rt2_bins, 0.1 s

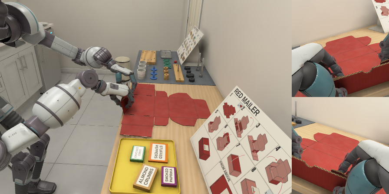R 711 -64 910, 18 34 -92, 98 4 21, 14, tips 22 41 152, 30 82 153, 6 69 153. L 709 83 911, 20 -35 -92, -98 -2 -21, 12, tips 22 -45 152, 30 -83 154, 6 -72 154. Base. Camera 847 -1011 1460, -3 88 -47, 100 4 3

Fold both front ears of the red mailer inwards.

0 128 128 128 128 128 128 233 128 129 128 128 128 128 128 127 128 128 128 128 128 128 128 234 128 128 128 128 128 128 128 128 128 128 128 128
